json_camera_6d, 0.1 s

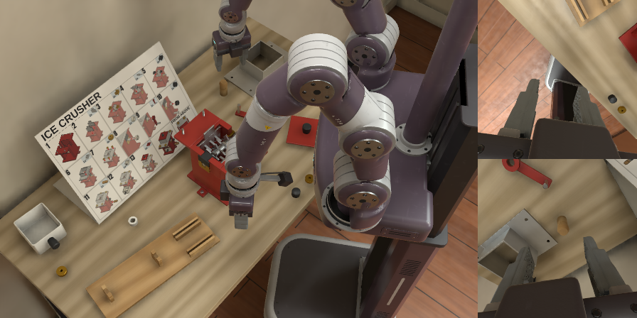R -24 -273 1621, -4 47 88, -94 27 -19, 62. L 8 122 1275, 0 56 83, 8 -82 56, 44. Base. Camera 1364, 0 -56 -83
{"right": {"position": [-0.024, -0.273, 1.621], "rotation": [0.333, 0.840, -0.429, -0.942, 0.274, -0.193], "gripper": 0.062}, "left": {"position": [0.008, 0.122, 1.275], "rotation": [-0.997, -0.067, 0.046, 0.082, -0.824, 0.561], "gripper": 0.044}, "base": [0.000, 0.000, 0.000]}

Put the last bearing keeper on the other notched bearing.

{"right": {"position": [-0.015, -0.312, 1.664], "rotation": [0.249, 0.880, -0.405, -0.968, 0.209, -0.142], "gripper": 0.062}, "left": {"position": [0.008, 0.122, 1.275], "rotation": [-0.997, -0.067, 0.046, 0.081, -0.823, 0.562], "gripper": 0.044}, "base": [0.000, 0.000, 0.000]}
